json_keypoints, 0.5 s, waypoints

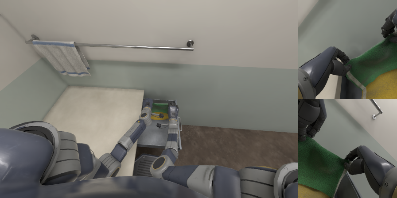R 559 -94 819, 81 5 -58, 58 3 82, 3, tips 17 45 121, 21 64 127, 4 63 127, -13 56 123, -27 55 109. L 552 67 821, 47 3 -88, -88 -5 -47, 4, tips 18 -42 122, 21 -62 126, 4 -61 127, -13 -52 122, -27 -54 110. Base. Head 9 54. Camera 105 11 1526, 57 9 -81, 15 -99 0
{"right": {"points": [460.8, -100.5, 888.5, 551.8, -94.8, 809.6, 565.3, -94.1, 828.7], "thumb": [16.8, 45.2, 121.1], "index": [21.2, 64.0, 126.7], "middle": [3.7, 63.4, 127.3], "ring": [-12.6, 56.4, 122.8], "little": [-27.1, 55.4, 108.7]}, "left": {"points": [496.3, 63.1, 926.7, 541.6, 65.9, 815.0, 563.1, 67.2, 826.3], "thumb": [17.7, -41.9, 122.4], "index": [20.7, -61.9, 126.3], "middle": [4.4, -60.6, 126.7], "ring": [-13.0, -52.5, 121.9], "little": [-27.5, -53.7, 109.6]}, "base": [0.0, 0.0, 0.000], "head": [0.149, 0.949]}

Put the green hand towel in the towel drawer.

{"right": {"points": [371.5, -105.5, 856.1, 444.5, -101.1, 760.4, 459.3, -100.2, 773.9], "thumb": [18.6, 64.5, 111.4], "index": [20.0, 43.3, 119.1], "middle": [4.8, 51.6, 121.4], "ring": [-12.6, 53.4, 121.8], "little": [-27.0, 55.3, 108.7]}, "left": {"points": [411.5, 60.1, 882.2, 435.9, 61.8, 764.3, 455.0, 62.9, 770.0], "thumb": [18.8, -64.8, 111.4], "index": [19.9, -41.7, 118.4], "middle": [4.9, -49.5, 121.6], "ring": [-13.0, -52.1, 121.8], "little": [-27.4, -53.7, 109.6]}, "base": [-0.1, 0.0, 0.000]}
